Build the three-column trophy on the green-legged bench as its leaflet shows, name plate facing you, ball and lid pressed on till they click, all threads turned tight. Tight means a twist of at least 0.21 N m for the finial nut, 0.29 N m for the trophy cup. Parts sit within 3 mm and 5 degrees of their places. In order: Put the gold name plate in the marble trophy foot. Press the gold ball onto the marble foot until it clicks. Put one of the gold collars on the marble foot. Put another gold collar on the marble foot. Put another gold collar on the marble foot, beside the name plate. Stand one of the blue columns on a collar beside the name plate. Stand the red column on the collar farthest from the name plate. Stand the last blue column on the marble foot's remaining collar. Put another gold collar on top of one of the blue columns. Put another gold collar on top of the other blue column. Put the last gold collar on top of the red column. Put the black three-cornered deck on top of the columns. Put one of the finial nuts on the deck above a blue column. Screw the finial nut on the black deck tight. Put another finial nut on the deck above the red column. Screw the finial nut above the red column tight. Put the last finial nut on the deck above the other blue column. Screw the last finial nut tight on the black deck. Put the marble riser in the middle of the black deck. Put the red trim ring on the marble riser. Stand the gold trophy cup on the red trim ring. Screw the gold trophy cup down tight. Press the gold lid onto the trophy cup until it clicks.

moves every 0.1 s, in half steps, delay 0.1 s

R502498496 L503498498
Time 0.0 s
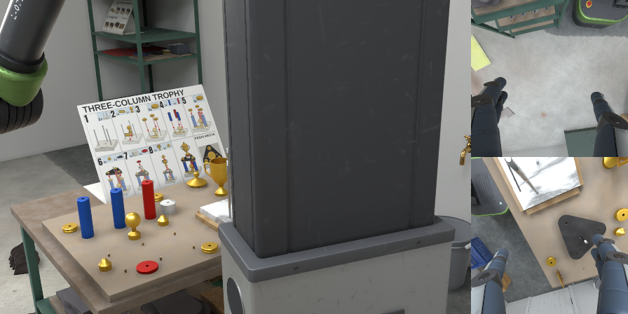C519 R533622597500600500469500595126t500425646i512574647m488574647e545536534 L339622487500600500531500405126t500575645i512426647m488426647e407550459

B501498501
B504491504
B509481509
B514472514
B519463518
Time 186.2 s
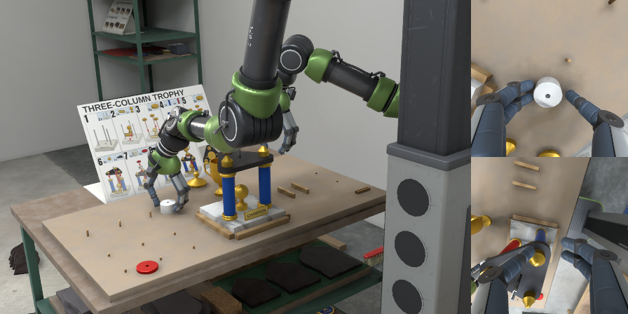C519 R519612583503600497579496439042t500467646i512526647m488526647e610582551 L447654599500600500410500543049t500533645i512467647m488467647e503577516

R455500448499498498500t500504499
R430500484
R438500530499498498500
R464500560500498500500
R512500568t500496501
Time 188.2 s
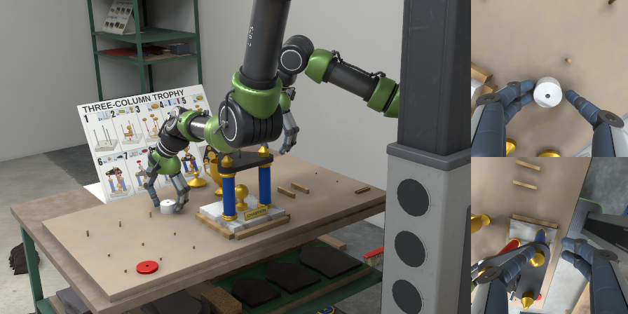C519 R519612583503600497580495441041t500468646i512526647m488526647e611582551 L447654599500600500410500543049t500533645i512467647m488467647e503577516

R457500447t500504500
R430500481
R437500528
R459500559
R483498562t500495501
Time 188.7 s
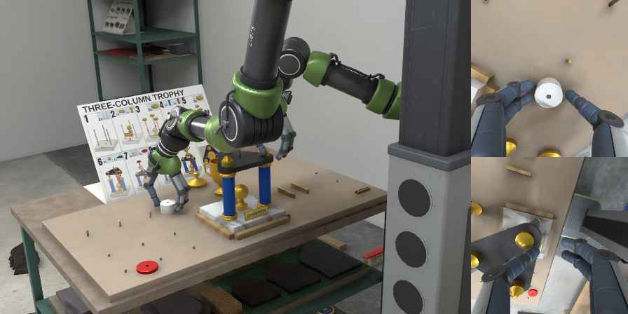C519 R512612576504600497581495442032t500477645i512526647m488526647e604582552 L447654598500600500410500543049t500533645i512467647m488467647e502577516

R497502544500500500500
Rt500496501
R502498506t500499500
Rt500501500
hold
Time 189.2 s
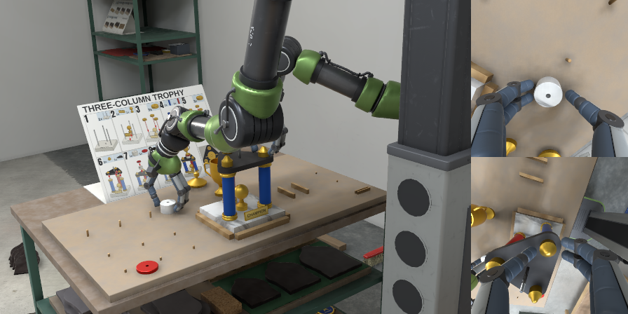C519 R511613584504600497581495442038t500471646i512526647m488526647e603582553 L447654598500600500410500543049t500533645i512467647m488467647e503577516

hold
hold
hold
hold
hold
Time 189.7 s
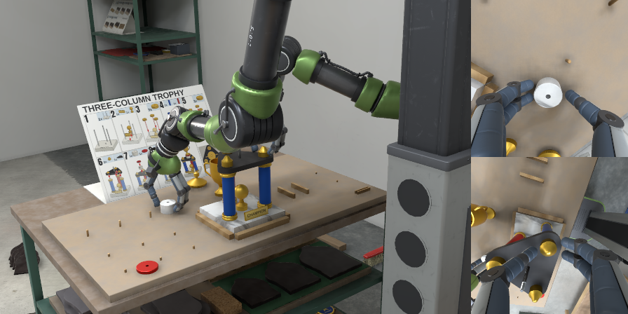C519 R511612584504600497581495442036t500473646i512526647m488526647e602582553 L447654598500600500410500543049t500533645i512467647m488467647e503577516

hold
hold
R503500498
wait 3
R532498507
R560498508
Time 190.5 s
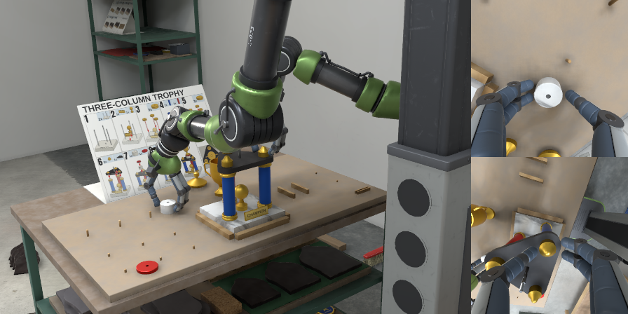C519 R511613584504600497581495442036t500473646i512526647m488526647e603582553 L447654598500600500410500543049t500533645i512467647m488467647e503577516

R578500488
R572500460
R538502436 L503498498
R496500429t500503499
R455500454
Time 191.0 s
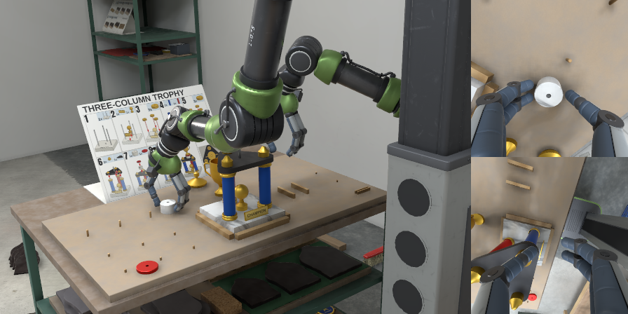C519 R522613579503600497581496441037t500472646i512526647m488526647e614582550 L447654598500600500410500543049t500533645i512467647m488467647e503577516

R431500490
R440500533t500499500
R466498562t500498501
R511498566t500493502
R552502556t500490503
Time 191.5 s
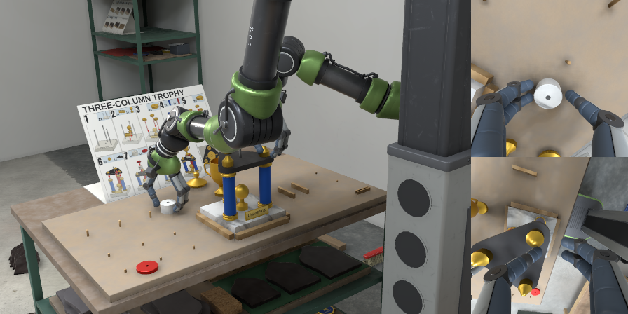C519 R512612579504600496581495442029t500480643i512526647m488526647e605582552 L447654598500600501410500543049t500533645i512467647m488467647e502577516

R575506515t500491502
R575510473t500494502
R541506441t500498501
R501506426t500502500
R456504446t500504500
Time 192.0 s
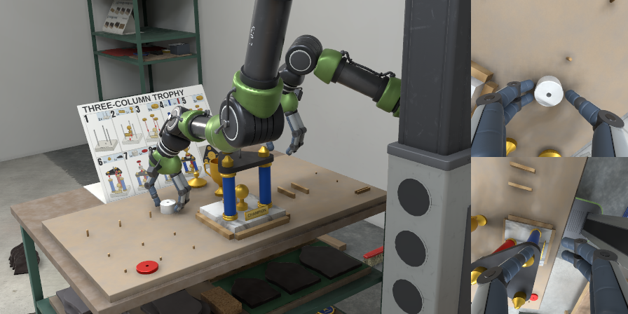C519 R522612580503600498580496441043t500466647i512526647m488526647e614582550 L448654599500600500410500543049t500533645i512467647m488467647e503577516

R426502477t500505500
R434500528t500501500
R454500560500496500500
R475504565504490505500t500493501
R489510547506482508500t500492501
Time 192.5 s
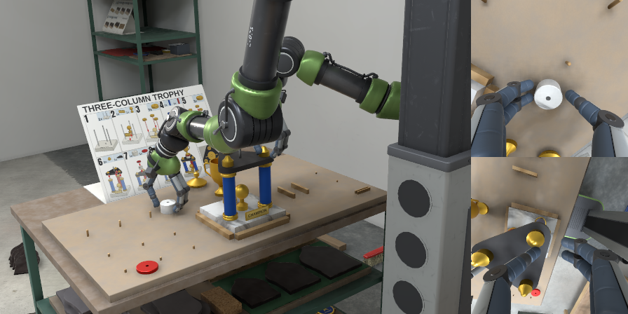C519 R511612579504600497582495442032t500477645i512526647m488526647e605582552 L446654597500600501410500543049t500533645i512467647m488467647e502577516

R498512524504484509500
Rt500499500
Rt500502500
hold
R499498498
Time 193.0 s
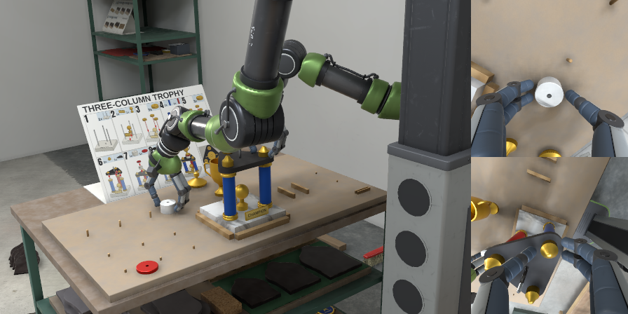C519 R511614584500600499586500449038t500472646i512526647m488526647e605582553 L447654598500600500410500543049t500533645i512467647m488467647e503577516

hold
hold
hold
hold
hold
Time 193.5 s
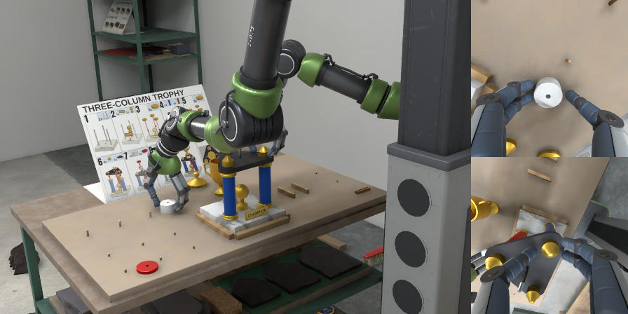C519 R510614584500600500586500449037t500473646i512526647m488526647e605582552 L447654598500600500410500543049t500533645i512467647m488467647e503577516

hold
hold
Rt500505500i500496500m500495500
Rt500512500i500488500m500488500
Rt500507500i500494500m500495500
Rt500509497i500493498m500493498
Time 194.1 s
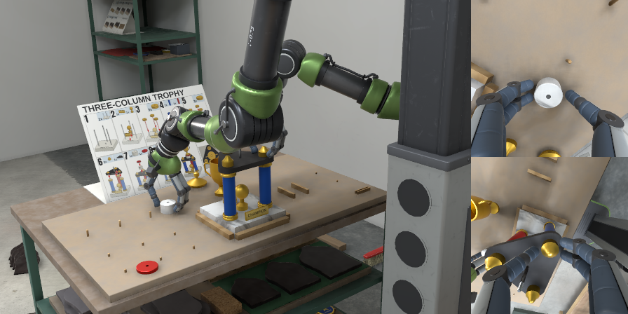C519 R510614584500600500586500449028t500477646i512522647m488522647e605582552 L447654598500600500410500543049t500533645i512467647m488467647e503577516

Rt500518492i500487495m500487495
Rt500527486i500480491m500479491
R503498498501502502500t500528485i500479491m500479491
R504498499503520500500t500528485i500478491m500479491
R503498500503540500500
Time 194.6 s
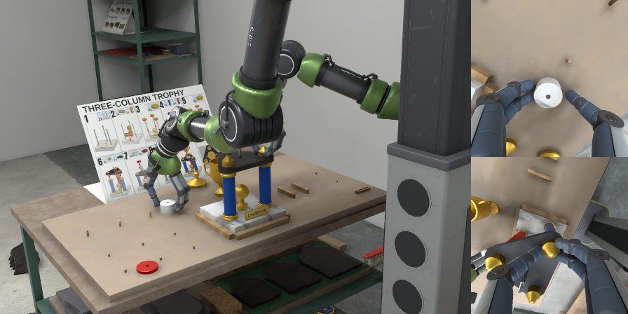C519 R510614584500600500586500448016t500483644i512517645m488516645e605582552 L447654598500600500410500543049t500533645i512467647m488467647e503577516

R503498500500558500500
R503498500500566500500
R503498500500568500500
R502498499500568500500
R502498499500556500500
